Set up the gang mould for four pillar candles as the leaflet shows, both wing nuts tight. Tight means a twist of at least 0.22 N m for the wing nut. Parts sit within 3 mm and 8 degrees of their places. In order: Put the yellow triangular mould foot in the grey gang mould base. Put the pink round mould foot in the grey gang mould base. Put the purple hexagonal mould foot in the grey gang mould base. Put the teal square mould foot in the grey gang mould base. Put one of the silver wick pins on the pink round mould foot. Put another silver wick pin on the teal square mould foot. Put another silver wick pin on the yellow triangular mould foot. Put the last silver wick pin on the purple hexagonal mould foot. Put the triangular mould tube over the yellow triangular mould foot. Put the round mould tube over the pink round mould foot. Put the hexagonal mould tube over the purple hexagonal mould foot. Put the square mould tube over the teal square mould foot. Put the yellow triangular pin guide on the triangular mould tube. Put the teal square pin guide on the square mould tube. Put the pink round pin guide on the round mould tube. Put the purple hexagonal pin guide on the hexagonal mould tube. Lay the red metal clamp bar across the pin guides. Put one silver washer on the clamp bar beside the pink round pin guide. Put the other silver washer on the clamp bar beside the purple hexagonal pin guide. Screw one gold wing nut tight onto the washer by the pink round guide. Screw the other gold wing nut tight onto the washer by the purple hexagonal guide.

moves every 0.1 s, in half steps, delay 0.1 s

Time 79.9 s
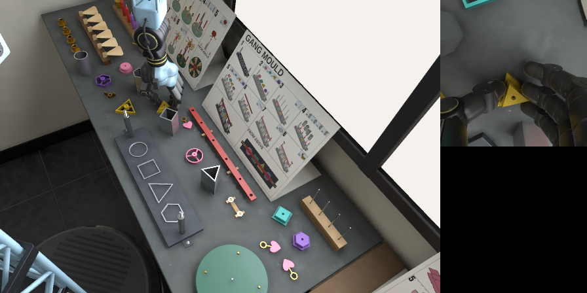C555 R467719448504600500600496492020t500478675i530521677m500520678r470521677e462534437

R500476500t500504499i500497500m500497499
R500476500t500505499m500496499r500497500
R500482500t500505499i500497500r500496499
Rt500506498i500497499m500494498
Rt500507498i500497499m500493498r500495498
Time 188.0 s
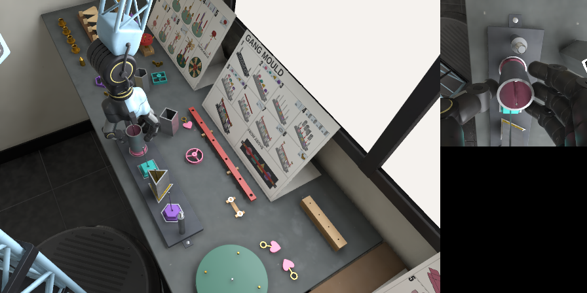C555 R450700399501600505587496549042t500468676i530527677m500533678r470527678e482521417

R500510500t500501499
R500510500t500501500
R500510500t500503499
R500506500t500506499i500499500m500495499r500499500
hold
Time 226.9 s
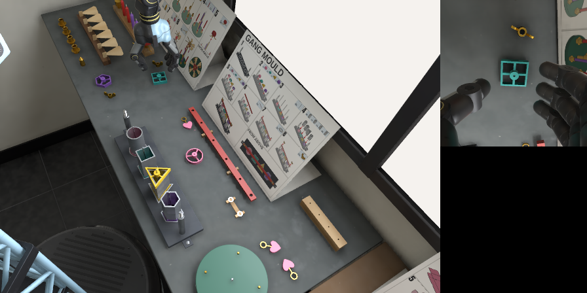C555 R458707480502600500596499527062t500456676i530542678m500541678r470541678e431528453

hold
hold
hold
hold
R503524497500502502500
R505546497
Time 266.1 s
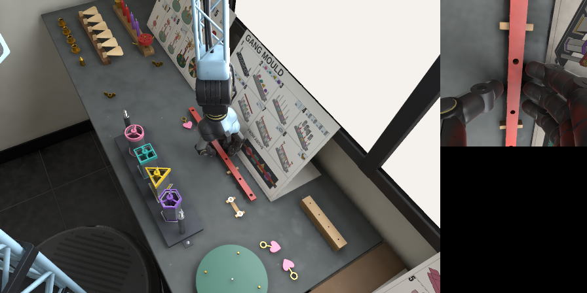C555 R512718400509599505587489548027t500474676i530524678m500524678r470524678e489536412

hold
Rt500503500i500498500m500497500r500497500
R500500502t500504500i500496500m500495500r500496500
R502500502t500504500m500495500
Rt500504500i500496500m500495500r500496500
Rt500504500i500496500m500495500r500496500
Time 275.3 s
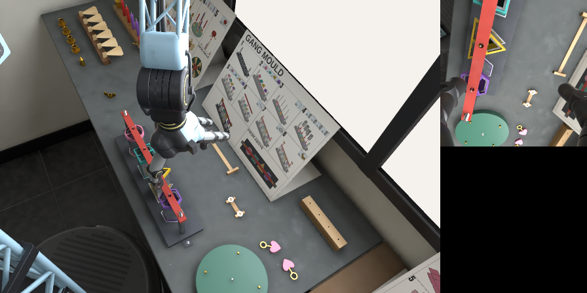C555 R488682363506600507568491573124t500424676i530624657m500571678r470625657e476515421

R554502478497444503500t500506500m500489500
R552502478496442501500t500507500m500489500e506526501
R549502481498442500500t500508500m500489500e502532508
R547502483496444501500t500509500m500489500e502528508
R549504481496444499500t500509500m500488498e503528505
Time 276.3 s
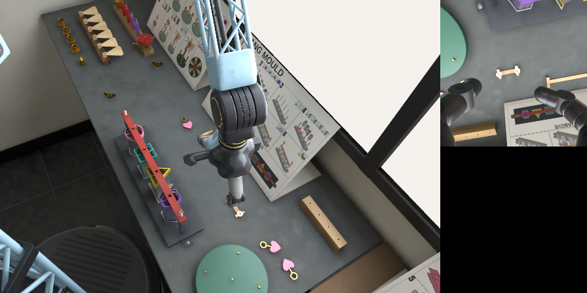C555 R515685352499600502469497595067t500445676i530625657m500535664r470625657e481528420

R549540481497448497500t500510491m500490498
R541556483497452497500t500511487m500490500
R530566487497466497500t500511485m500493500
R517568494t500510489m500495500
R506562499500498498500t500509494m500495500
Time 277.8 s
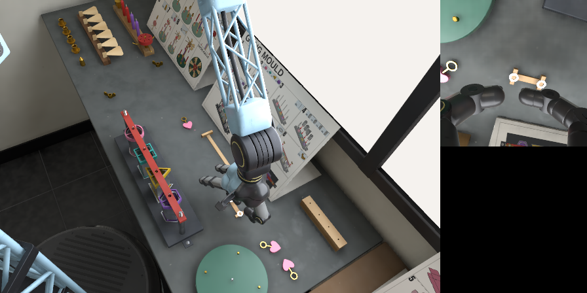C555 R526711348500600500434500575015t500477657i530622659m500515659r470624658e486557415

R500546500t500502501i500503498m500504502r500502498
R500540500i500501500
R500528500i500501500r500503497
R498520502m500501500
R500514502
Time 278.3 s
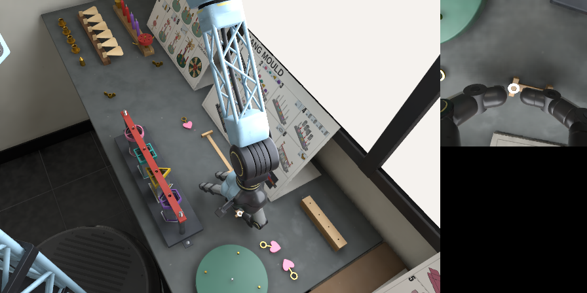C555 R526721348500600500434500575016t500479658i530625657m500518660r470623659e487564413

R500510500r500503497
hold
R500502500
R500500500
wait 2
Rt500504500m500497500r500503497
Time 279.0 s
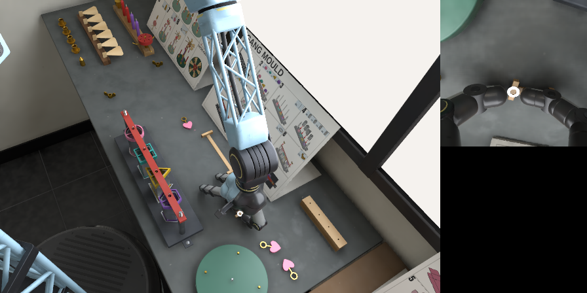C555 R526723348500600500434500575016t500480658i530624658m500518660r470622659e487566412

Rt500505500m500495500
R498500498t500505500
Rt500500499m500499499r500503497
Rt500502498i500498501m500496498r500501499
Ri500494505r500496503
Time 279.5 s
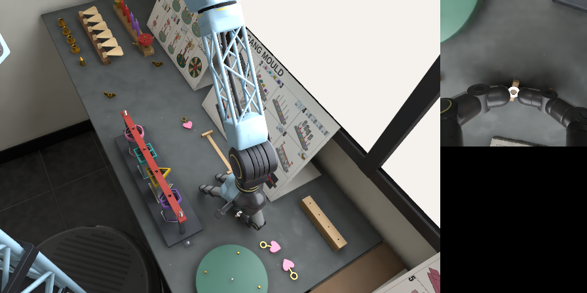C555 R526723348500600500434500575008t500483658i530624658m500515660r470621660e487566412

R500498500i500492506r500494505
R500494500i500494504m500496498r500494504
R500488500t500503499i500497502r500497502
R500480500
R500476500i500503498r500494504
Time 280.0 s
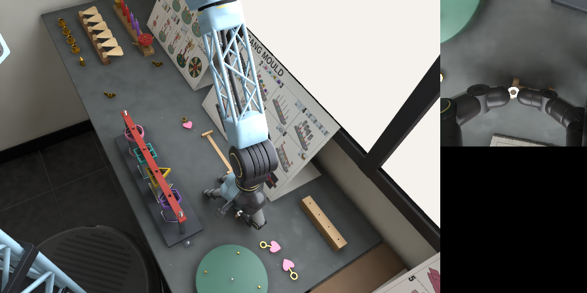C555 R526721348500600500434500575008t500483658i530608670m500514660r470612667e487565413

R500476502
R500482502
Ri500502498m500495498r500497502
hold
hold
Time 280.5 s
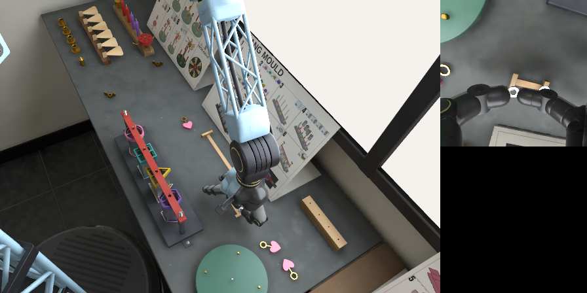C555 R526717348500600500434500575008t500484658i530607671m500514660r470606671e487561414

R495478503
R484454510500504500500
R458444532500516500500
R430448553500532500500
R411456569500546500500
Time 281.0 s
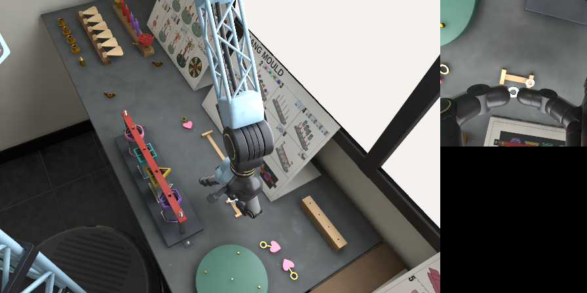C555 R520708352500600500440500580008t500483658i530605672m500514660r470606671e484553417

R404460573498556500500
R400466576498564502500e452426542
R398468576500570502500
R398468576500572502500
R401468578498574502500
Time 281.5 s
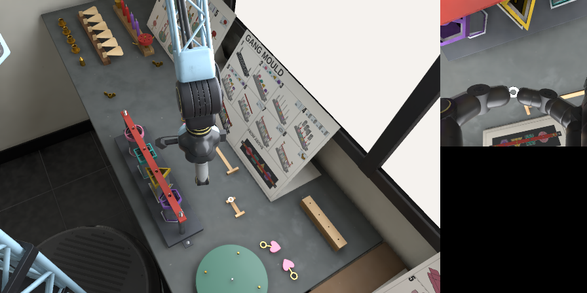C555 R495698372501600499493501600008t500483658i530605672m500514660r470606671e472533430

R400468576498576502500
R398468576500576502500
R398468576501572504500
R398470576501568504500e466438504
R402470575501562504500e459446509
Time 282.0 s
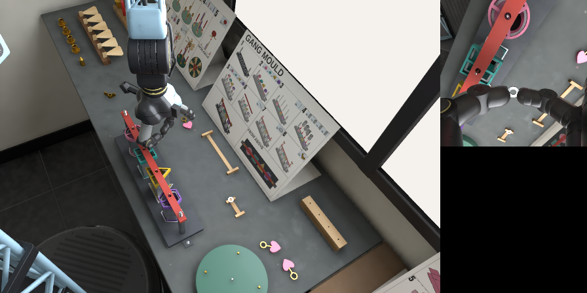C555 R466689394499600498563502578008t500483658i530605672m500514660r470606671e460510434

R402472575500556502500
R413478567500544502500
R426488554500532502500
R451506538500518502500
R474518522500508502500
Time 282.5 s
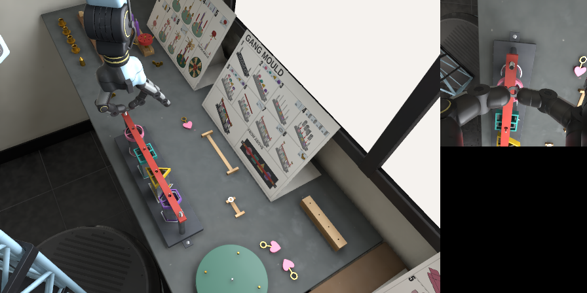C555 R446684409498600499586502551008t500483658i530605672m500514660r470606671e448503438

R490516508
R498506502
hold
hold
R497508505
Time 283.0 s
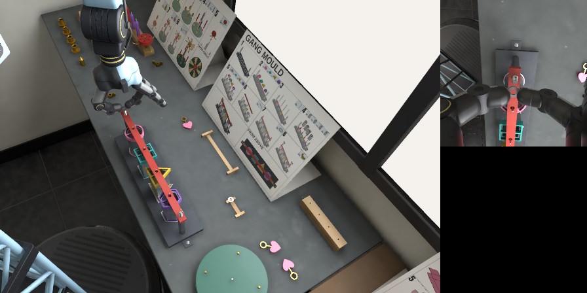C555 R443687411497600499587503549008t500483658i530605672m500514660r470606671e446505440

R496514509
R496512509
R499508504
R500508500
R502508500
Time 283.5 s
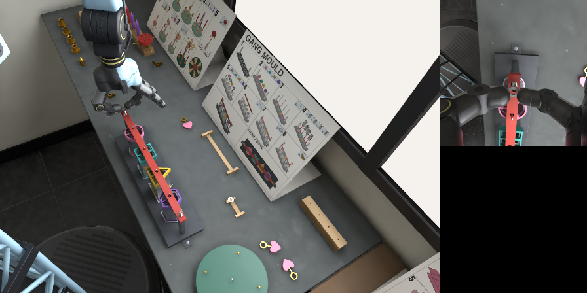C555 R443689413497600499587503549008t500483658i530605672m500514660r470606671e446507441

R500508500
R500510500
R500512498
R500512498
R500512500
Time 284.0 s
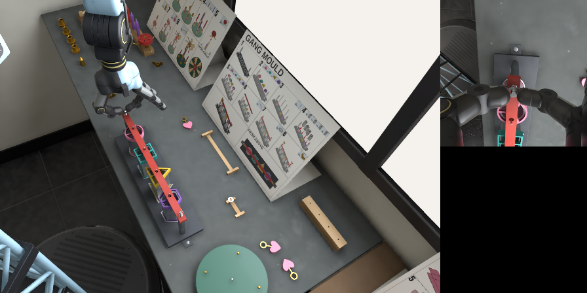C555 R443692412497600499587503549008t500484658i530605672m500514660r470606671e446510442

R500512500
R500508500
R500504500
hold
hold
Rt500502499i500505497m500496498
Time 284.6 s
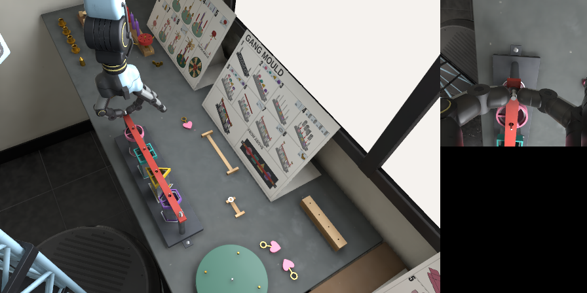C555 R443694412497600499587503549008t500484658i530605672m500514660r470606671e446513443

Rt500501500i500502499m500499500
R500502500t500499500i500499500m500501500
Ri500498501
Rt500498500m500502500
Rt500498500i500497502
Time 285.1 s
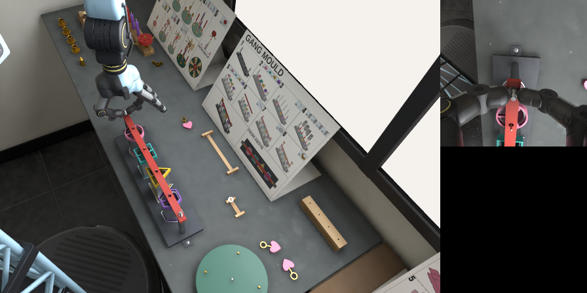C555 R443694413497600499587503549009t500483658i530604672m500515660r470606671e446513443

Rt500496500i500498501m500504500r500501499
Ri500499501
Ri500505497r500504497
Rt500499500i500514490r500511492
Ri500509493r500514490
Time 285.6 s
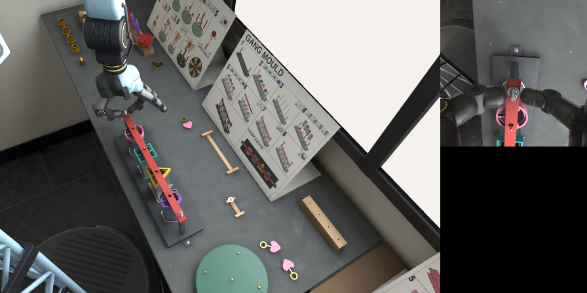C555 R443695413497600499587503549016t500479658i530606671m500519660r470608670e446513443

Ri500514489r500513490
R500498500i500513490r500509493
R500496500i500510492
R500490500
R500478498i500506495r500501499
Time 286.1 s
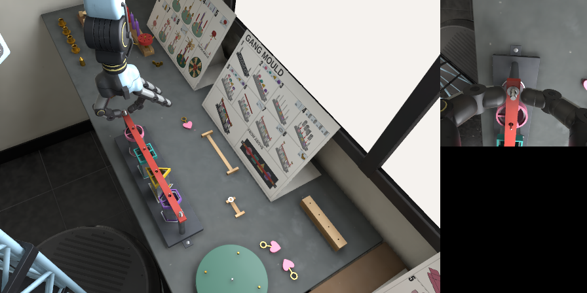C555 R443694413497600499587503549017t500479658i530619662m500519660r470624658e446513443

R503464497
R521454485500506500500
R542458468500512500500e547454455
R569480452500524500500e572480445
R587506439500534500500e596504435
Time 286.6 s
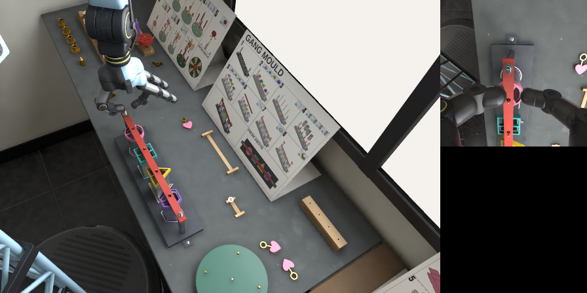C555 R449685408498600499590502544017t500479658i530624657m500519660r470625657e451503437

R592520436500542500500e612516422
R592522434500546500500e609518412
R590522437502550500500
R588522437502552498500
R590522437500554498500
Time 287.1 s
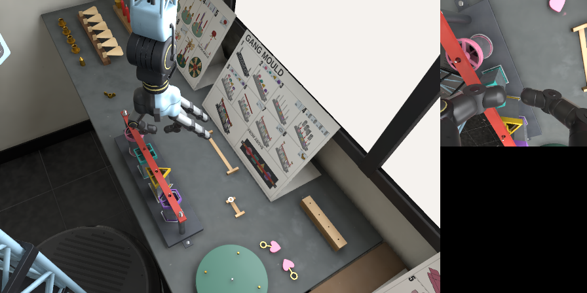C555 R473690392498600501600502504017t500479658i530624657m500519660r470625657e478506415

R592522434500556498500
R592524434500558498500
R593524432500556498500
R596526433500554498500
R597528431500552498500
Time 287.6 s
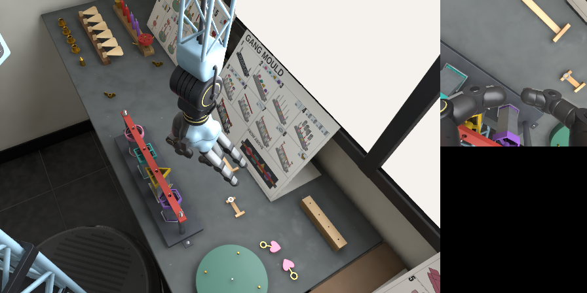C555 R497696374499600500589501454017t500479658i530624657m500519660r470625657e499511385

R595530431500548498500
R584536438500538498500
R569542452500528498500
R541546472500514500500
R518544488
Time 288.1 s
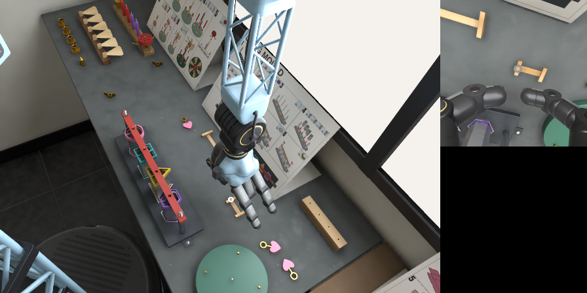C555 R520707359499600500566500425017t500479658i530624657m500519660r470625657e510523357

R503528497500500498500
hold
hold
hold
R498524502
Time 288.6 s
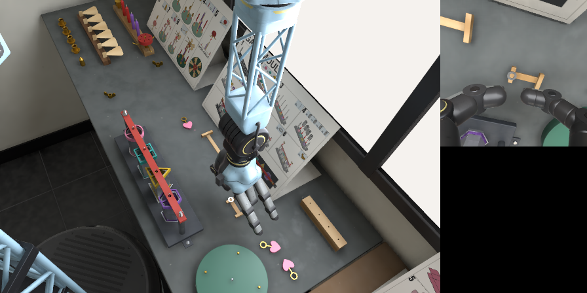C555 R520711358500600500566500425017t500479658i530624657m500519660r470625657e511526357

R497546507502500500500
R497550505
R500534500
R500524500
R500516500
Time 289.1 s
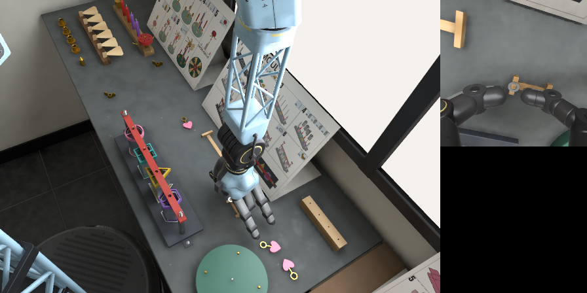C555 R520720359500600501566501425017t500479658i530624657m500519660r470625657e512535357

R498512500
R500508500
hold
hold
hold
Rt500504500m500497500
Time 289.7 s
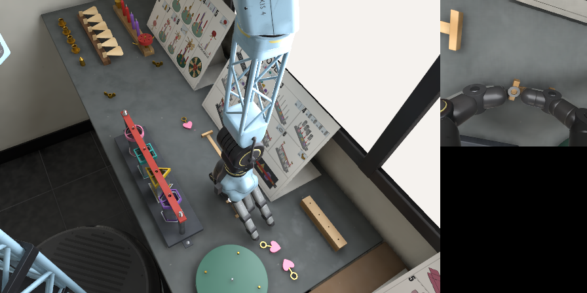C555 R520723359500600501566500425017t500479658i530624657m500519660r470625657e512538358

Rt500505500m500495500
R502498500t500505500
Rt500501500m500499500
Rt500501499i500499501m500497499r500498502
Rt500502499i500495504m500495498r500493506
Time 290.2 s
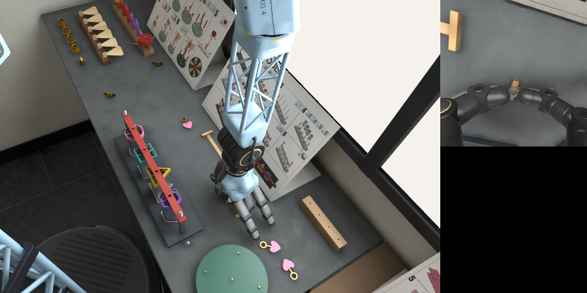C555 R520723359500600501566500425009t500483658i530624657m500515660r470625657e512538358

R498498500t500502499i500492507r500493506
R498494500t500503499i500493506r500492506
R500488500t500503498i500492506r500492506
R500482500m500495498r500492506
R500478500i500495503r500492505
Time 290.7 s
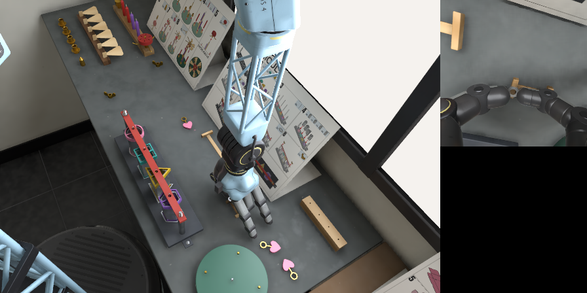C555 R520721359500600501566500425008t500483658i530614666m500514660r470614666e512536358

R498476500i500494504r500493505
R500480500i500493504r500494503
Ri500493504r500495503
hold
Ri500495503r500496502
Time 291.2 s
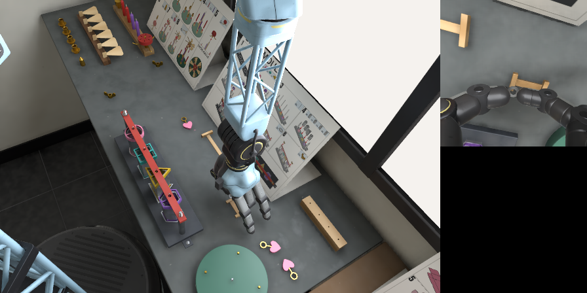C555 R520717359500600501566500425008t500483658i530605671m500514660r470604672e512532357

hold
R498488500
R498466500
R490442492500490500500
R474424477500470500500
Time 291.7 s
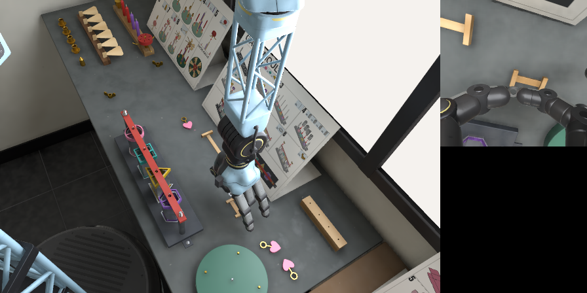C555 R520712359500600501567500426008t500483658i530601674m500514660r470601674e511529357

R457424463498448500500
R444434453498428500500e483434506
R438448452500416500500e484450518
R438456450500414500500e484462528
R437460449498414500500e481474545
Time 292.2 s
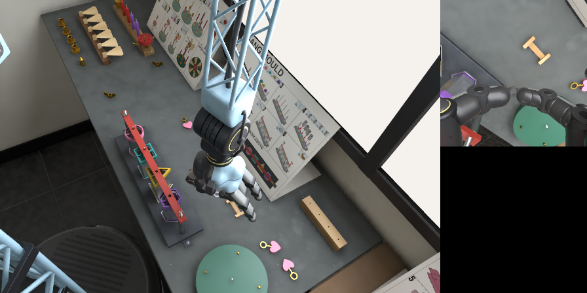C555 R507695349501600501597499475008t500483658i530601674m500514660r470601674e507511358

R437462447498414500500e479484562
R435464449498422502500
R440468450498436500500
R452482458498456500500
R467502473498476500500
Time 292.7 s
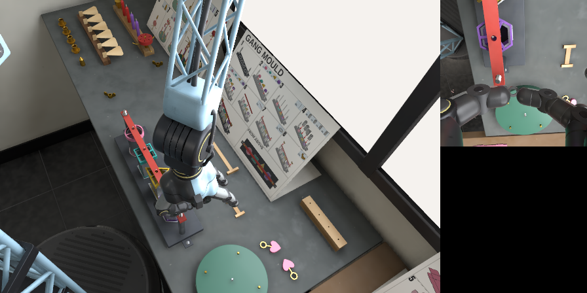C555 R491685335501600501590498543008t500483658i530601674m500514660r470601674e502508373

R482512486
R492508494498498500500
hold
hold
hold
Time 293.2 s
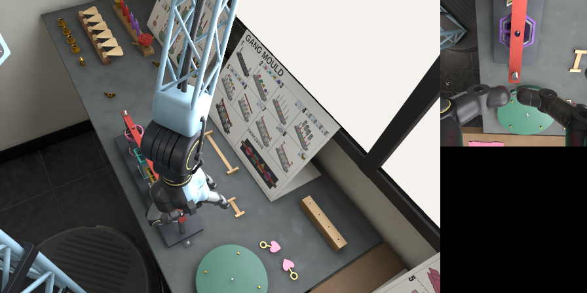C555 R488686332501600500587499550008t500483658i530601674m500514660r470601674e502512378

R498510509
R494516518500500502500
R493514516
R497508507
R500508500
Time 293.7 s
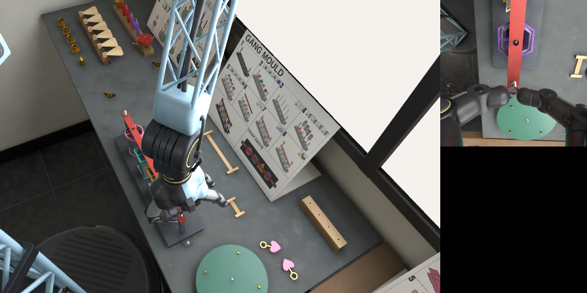C555 R487689335500600500587500550008t500483658i530601674m500514660r470601674e502514380

R500508500
R500508502
R500510500
R500512500
R500512500
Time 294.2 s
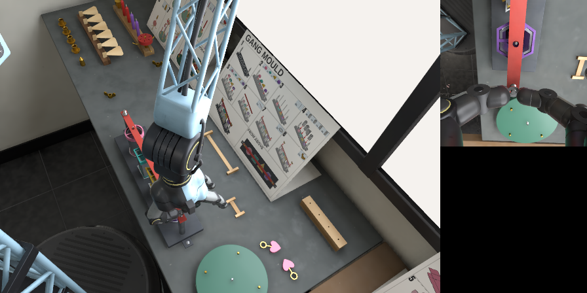C555 R487691335500600501587500549008t500483658i530601674m500514660r470601674e502517380

R500512500
R498512500
R498508500
R500504500
hold
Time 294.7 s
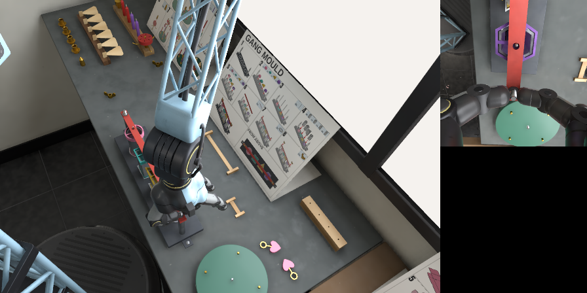C555 R487694335500600501587500550008t500483658i530601674m500514660r470601674e503520381

hold
Rt500502499m500496498
R500502500t500501499m500499499
Rt500499500m500501500
R500500500
R500496500t500498500m500501500
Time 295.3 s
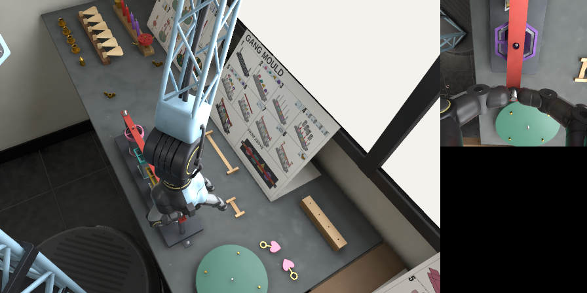C555 R487695335500600501587500550008t500483658i530601674m500514660r470601674e503520381

R500490500t500497500i500504498m500503500r500504498
R498478498t500497500i500514491m500504500r500514492e495478503
R497466503i500516490r500516490e490466502
R487460523i500515490r500514490e481458517
R477464544t500499500i500511491r500510492e473460535
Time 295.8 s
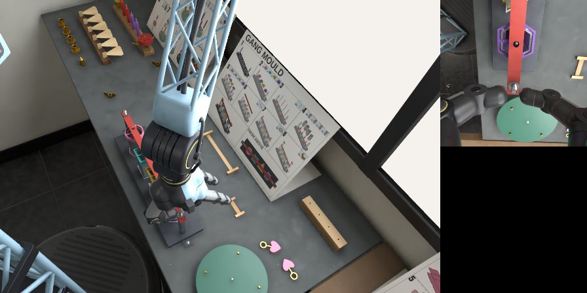C555 R486688336500600501587500549015t500480658i530617664m500518660r470616664e501514382

R471476552r500508493e472474547
R472488547i500505496r500506495e475488545
R484496528e485496526
Re495498507
Ri500505496
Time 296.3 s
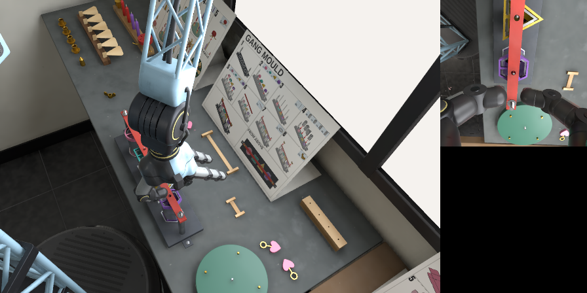C555 R481685346500600500587500549016t500480658i530621660m500519660r470625657e496510391

hold
hold
Rt500492508i500496503m500508507r500495504
Rt500472519i500485511m500530518r500485511
Rt500445521i500475517m500549520r500478516
